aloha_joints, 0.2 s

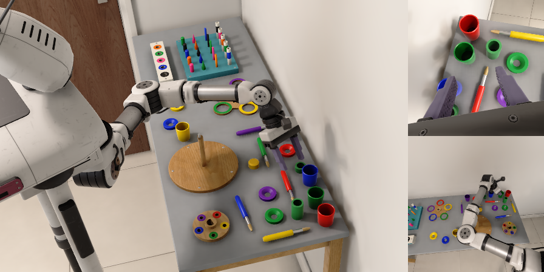R joints -45 80 83 99 79 71 37, 767 -153 149, 2 -54 -84, -100 -5 0, 58. Torso joints 625. Base. Camera -9 -1046 1334, 36 65 -67, 83 -55 -10
[-0.793, 1.403, 1.448, 1.722, 1.379, 1.248, 0.645, 0.52, 0.625, 0.000, 0.000, 0.000]

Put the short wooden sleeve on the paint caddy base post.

[-0.831, 1.340, 1.467, 1.626, 1.437, 1.144, 0.629, 0.52, 0.625, 0.000, 0.000, 0.000]
